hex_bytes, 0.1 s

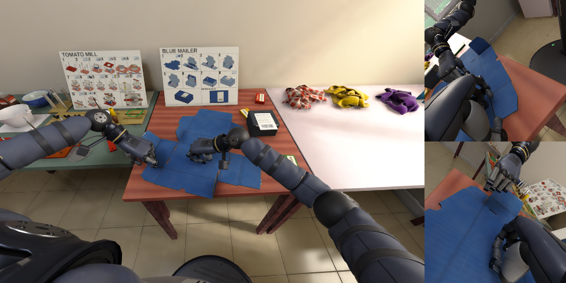R -65 522 381, -24 97 7, -94 -25 25, 0, tips 16 40 104, 19 51 107, 6 43 68, -10 41 61, -21 40 55. L -250 498 342, 5 100 -1, -97 5 26, 25, tips 17 -19 106, 16 -74 108, 6 -44 74, -10 -40 66, -21 -39 60. Base. Camera 522, 0 73 69, 100 0 0

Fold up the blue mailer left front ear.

800800800800800800FFF800800800800800800800800800800800800800800800801800853800800800BFE800800800800800800800800800800800800800800800800800800
